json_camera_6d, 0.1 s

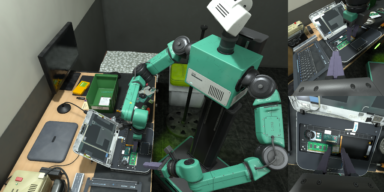R -47 257 1083, -14 72 68, 5 -68 73, 32. L 12 306 934, -72 15 68, 58 -41 70, 0. Camera 963, 1 -73 -68
{"right": {"position": [-0.047, 0.257, 1.083], "rotation": [-0.988, -0.138, -0.064, 0.047, -0.679, 0.733], "gripper": 0.032}, "left": {"position": [0.012, 0.306, 0.934], "rotation": [-0.382, -0.899, -0.214, 0.577, -0.413, 0.705], "gripper": 0.000}}

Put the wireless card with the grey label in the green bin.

{"right": {"position": [-0.047, 0.260, 1.086], "rotation": [-0.988, -0.139, -0.065, 0.047, -0.678, 0.734], "gripper": 0.032}, "left": {"position": [0.012, 0.306, 0.934], "rotation": [-0.383, -0.899, -0.214, 0.577, -0.413, 0.704], "gripper": 0.000}}
